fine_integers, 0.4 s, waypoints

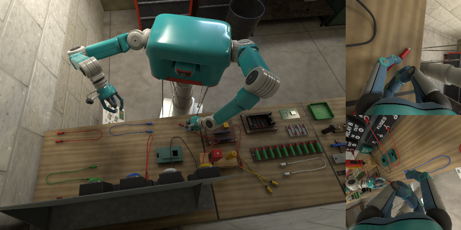R 432 -281 1109, 43 43 -79, -73 -35 -59, 0, tips 0 22 80, 15 0 123, 0 -7 98, -15 0 123. L 362 57 894, -15 -58 -80, -20 -77 60, 0, tips 0 -22 80, 15 0 123, 0 8 98, -15 0 123. Base. Camera 755 34 1860, -41 -6 -91, -17 98 1
43179,-28090,110929,-21561,12604,-2092,0,0,2216,8002,1548,0,12325,0,-727,9844,-1508,0,12295,36151,5685,89413,24768,-3184,-1060,0,0,-2186,7979,1502,0,12339,0,764,9815,-1518,0,12303,0,0,0

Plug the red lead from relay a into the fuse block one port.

43179,-28098,110931,-21560,12604,-2093,0,0,2358,8536,1537,0,12328,0,-1734,8733,-1434,0,12266,36125,5337,89169,24729,-3453,-1173,0,0,-2338,8510,1492,0,12341,0,1681,8689,-1463,0,12257,-5,-1,5
